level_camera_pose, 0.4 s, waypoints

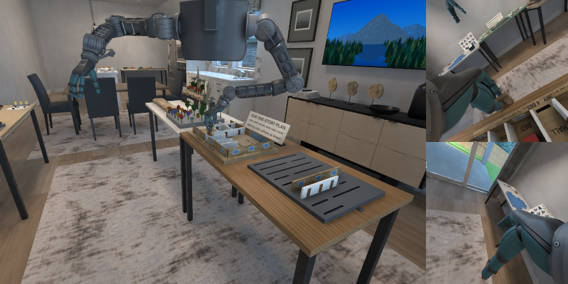R -522 160 937, 0 100 0, -17 0 -99, 96, tips 15 -12 123, 21 106 124, 4 106 125, -13 107 122. L -9 394 1230, -5 100 -3, 86 6 50, 3, tips 16 -36 125, 24 -55 125, 6 -54 125, -11 -43 55. Base. Camera 1366, 1 37 93, 100 -2 0
R369540484500600500483500401096t500500500i500500500m500500500r500500500 L498598557495600497586506550003t500500500i500500500m500500500r500500500 B500500500

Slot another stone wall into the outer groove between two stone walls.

L492602577495600497589505546000t501486495i499506498m499508496
